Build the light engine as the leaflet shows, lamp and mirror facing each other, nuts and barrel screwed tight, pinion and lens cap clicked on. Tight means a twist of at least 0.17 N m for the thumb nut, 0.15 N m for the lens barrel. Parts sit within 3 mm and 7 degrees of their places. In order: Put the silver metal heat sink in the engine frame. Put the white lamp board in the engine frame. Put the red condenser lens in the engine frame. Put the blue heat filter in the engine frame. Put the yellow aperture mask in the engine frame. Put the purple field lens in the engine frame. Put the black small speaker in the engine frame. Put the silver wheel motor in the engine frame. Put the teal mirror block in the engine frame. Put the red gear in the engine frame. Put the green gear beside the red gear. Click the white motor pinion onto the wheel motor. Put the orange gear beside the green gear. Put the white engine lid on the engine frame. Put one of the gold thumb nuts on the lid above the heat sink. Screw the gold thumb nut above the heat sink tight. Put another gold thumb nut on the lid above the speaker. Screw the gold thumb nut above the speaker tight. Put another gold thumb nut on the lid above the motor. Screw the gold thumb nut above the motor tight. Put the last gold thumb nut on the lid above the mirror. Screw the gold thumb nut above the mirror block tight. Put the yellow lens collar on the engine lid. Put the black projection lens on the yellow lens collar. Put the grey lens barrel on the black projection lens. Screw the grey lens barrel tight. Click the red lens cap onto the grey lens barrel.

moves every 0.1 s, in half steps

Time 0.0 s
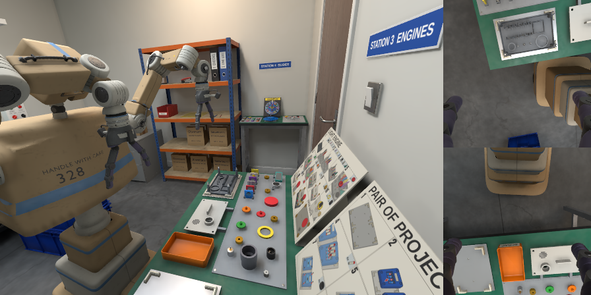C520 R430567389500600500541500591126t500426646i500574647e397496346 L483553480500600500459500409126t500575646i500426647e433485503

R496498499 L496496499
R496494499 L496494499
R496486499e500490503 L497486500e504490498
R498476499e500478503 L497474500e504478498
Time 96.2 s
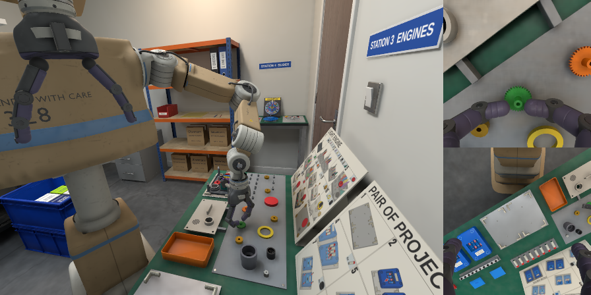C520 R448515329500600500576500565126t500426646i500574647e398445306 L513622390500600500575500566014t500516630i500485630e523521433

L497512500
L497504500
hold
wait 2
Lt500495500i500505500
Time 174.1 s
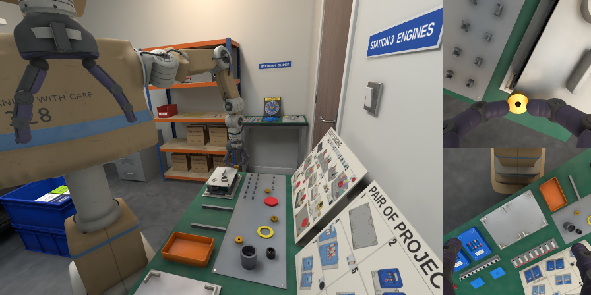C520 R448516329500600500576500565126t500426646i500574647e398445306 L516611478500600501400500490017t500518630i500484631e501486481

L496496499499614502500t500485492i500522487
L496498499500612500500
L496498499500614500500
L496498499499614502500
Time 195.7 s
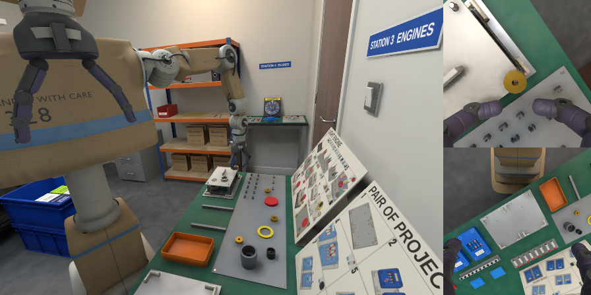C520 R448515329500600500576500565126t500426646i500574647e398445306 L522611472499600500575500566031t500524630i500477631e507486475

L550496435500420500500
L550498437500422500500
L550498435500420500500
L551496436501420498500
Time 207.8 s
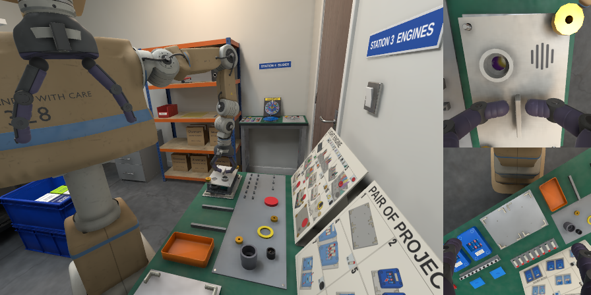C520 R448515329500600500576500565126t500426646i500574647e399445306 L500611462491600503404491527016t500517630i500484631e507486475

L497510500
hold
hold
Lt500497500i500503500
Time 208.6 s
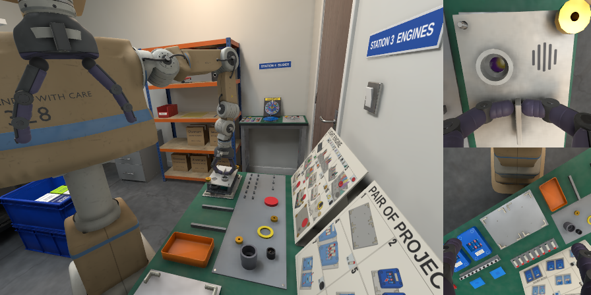C520 R448515329500600500576500565126t500426646i500574647e399445306 L500613462491600502404491527005t500512630i500490631e508488474

Lt500501500i500505500
Lt500502500i500505500
Lt500496497i500507496
Lt500488493i500514489
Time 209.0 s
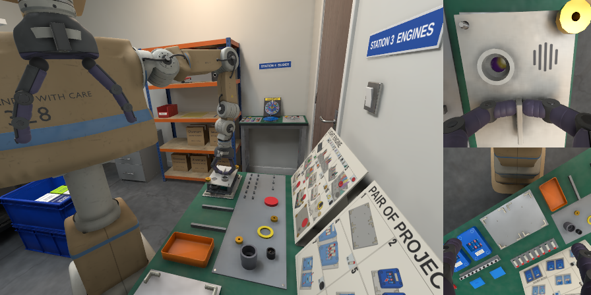C520 R448516329500600500576500565126t500426646i500574647e399445306 L500613462491600502404491527003t500512630i500493631e508488474

Lt500483489i500521482
hold
L496494499500500497500t500484490i500523483
L497492500500500494500
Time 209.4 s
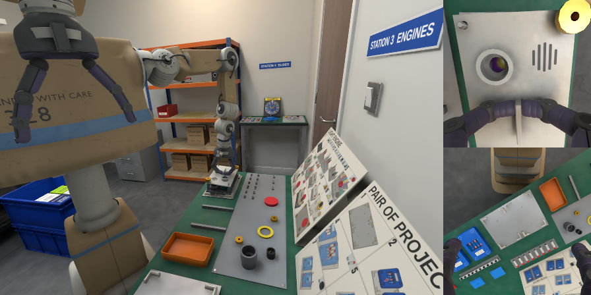C520 R448515329500600500576500565126t500426646i500574647e399445306 L500613462493600502404492527000t500510630i500493631e508488474

L496490502498500493500i500523482
L496488502496500492500
L496488499496502492500
L494488500496502492500
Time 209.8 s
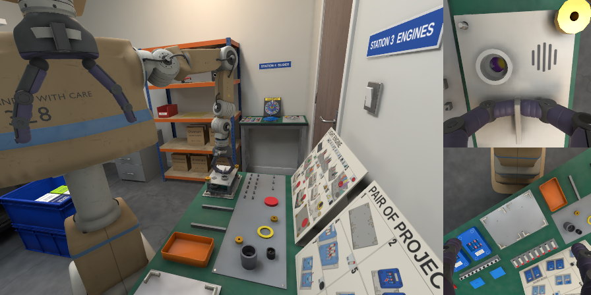C520 R448515329500600500576500565126t500426646i500574647e398445306 L500611462498600500404498528000t500509630i500492631e507486475

L497490500498500493500
hold
L497490500
Li500524480
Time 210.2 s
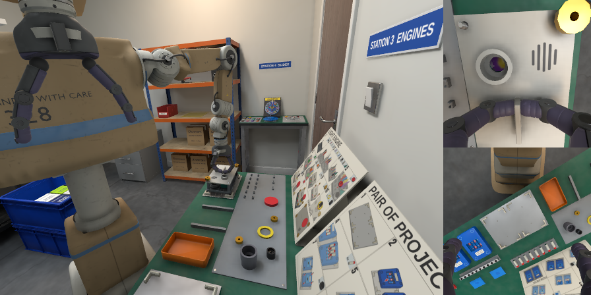C520 R448515329500600500576500565126t500426646i500574647e398445306 L499610462500600500404500528000t500509630i500492631e507486475

hold
hold
L497496500
L497496500500502494500
L497498500501502493500
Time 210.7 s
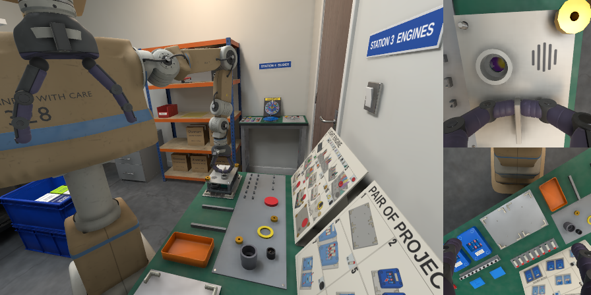C520 R448515329500600500576500565126t500426646i500574647e398445306 L500611462503600499404503528000t500509630i500492631e507486475

L494502500
L494504500
L497506500
L497506500
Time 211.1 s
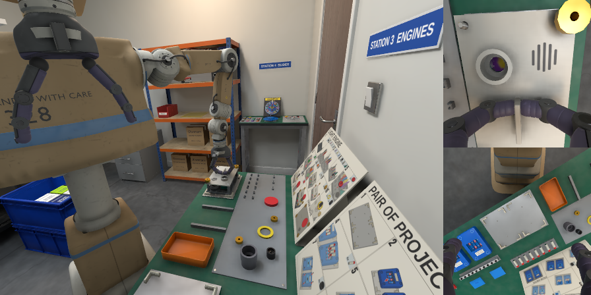C520 R448515329500600500576500565126t500426646i500574647e398445306 L500613462503600500404503529000t500509630i500492631e507488475

L497504500
L497502500
hold
hold
L497494500
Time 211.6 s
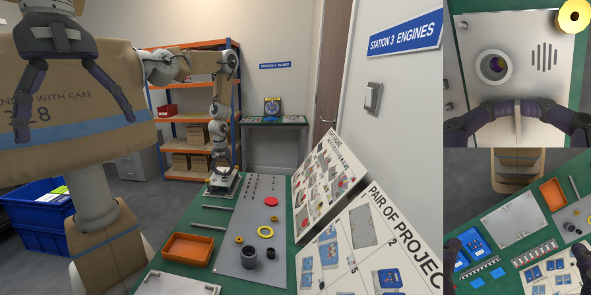C520 R448516329500600500576500565126t500426646i500574647e399445306 L499614462503600500404503529000t500509630i500492631e508489475

hold
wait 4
L497498500t500492495i500514491
Lt500500499i500501500
Lt500502500i500498500
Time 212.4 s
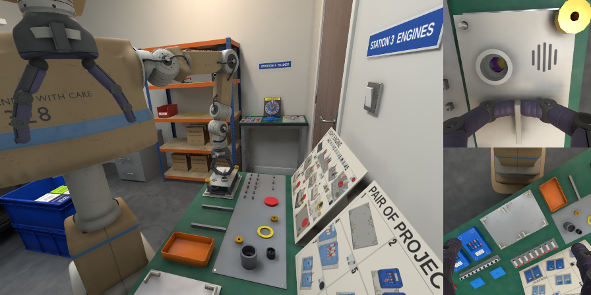C520 R448515329500600500576500565126t500426646i500574647e398445306 L499614462503600500404503529002t500510630i500492631e508489475

Lt500504500i500496500
Lt500510500i500489499
Lt500515500i500484499
L497498500t500509500i500489499
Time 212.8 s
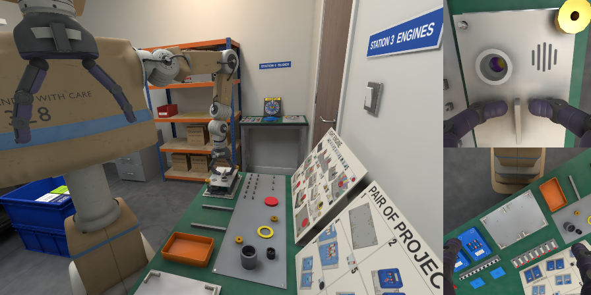C520 R448516329500600500576500565126t500426646i500574647e399445306 L499614462503600500404503529026t500523630i500480631e508489475

Li500495500
hold
hold
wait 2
L496488499498496499500t500499500
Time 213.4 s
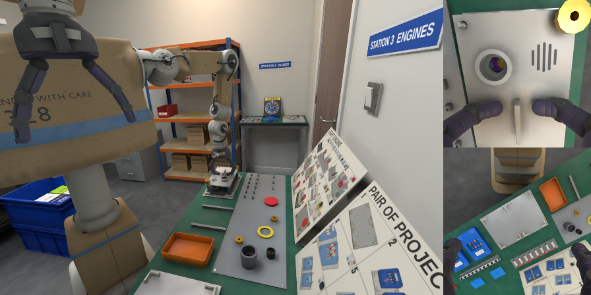C520 R448516329500600500576500565126t500426646i500574647e399445306 L499614462503600500404503528030t500524630i500477631e508489475

L494470498500488500500
L482462485499472502500
L461470465499452502500
L445484451500436503500
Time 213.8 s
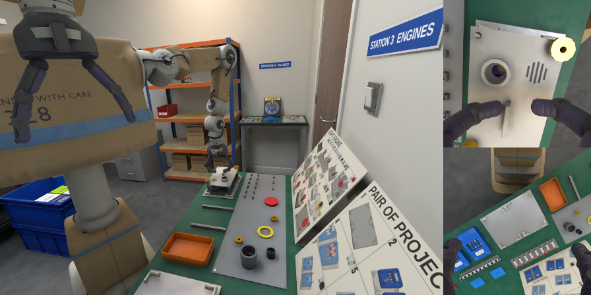C520 R448515329500600500576500565126t500426646i500574647e399445306 L496608459503600500400503509029t500523630i500477631e506485476

L437494442499428504500
L438498443497432503500
L448498453499442502500
L465496470500462503500
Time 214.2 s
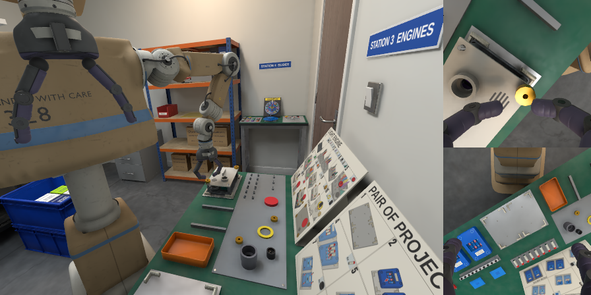C520 R448516329500600500576500565126t500426646i500574647e399445306 L483608447500600500409500459029t500523630i500477631e509492474

L483498486
L494498498500496500500
hold
hold
hold
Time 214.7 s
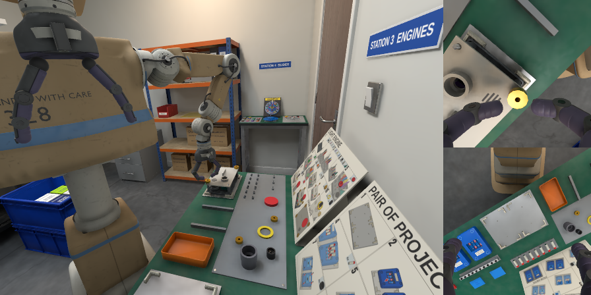C520 R448515329500600500576500565126t500426646i500574647e399445306 L482608446500600500411500455029t500523630i500477631e509493473

L497508500
L497516500
L497512500
hold
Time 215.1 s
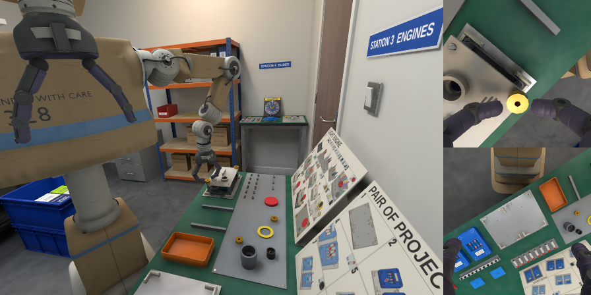C520 R448516329500600500576500565126t500426646i500574647e399445306 L482610446500600500410500456029t500523630i500477631e510496472

hold
hold
Lt500496500i500505500
L497496500500502500500
L497496500500504500500t500496500i500505500
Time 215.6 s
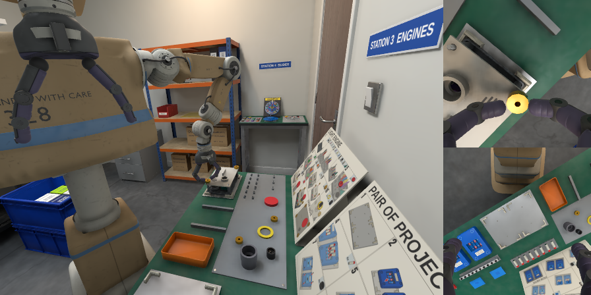C520 R448515329500600500576500565126t500426646i500574647e399445306 L482610446500600500410500456021t500519630i500481631e510496472

L497498500500510500500t500497500i500505500
L497498500500542500500i500505500
L497498500500576500500t500502500i500501500
L497498500500598500500t500499498i500505497
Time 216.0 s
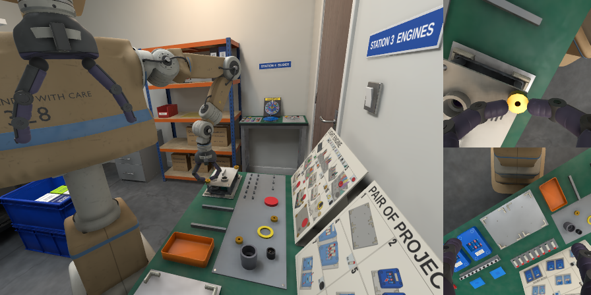C520 R448516329500600500576500565126t500426646i500574647e399445306 L482610446500600500400500492019t500519630i500483631e510496472

L498498499498602499500t500496497i500509495
L497498497498606499500t500496498i500507496
L496498499500604500500t500495498i500508496
L496498499500606500500t500494498i500509496
